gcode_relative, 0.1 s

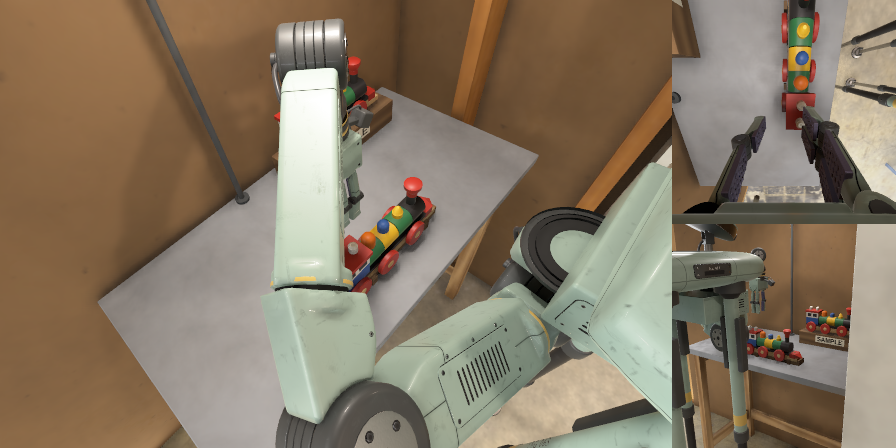R 540 95 225, 0 0 -100, -100 -1 0, 47. Base. Camera 262 329 667, 46 -38 -81, -72 -69 -9

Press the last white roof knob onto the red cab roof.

G91 G1 X3.3 Y-0.5 Z2.1 A-0.1 B0.2 C0.0 S80.2
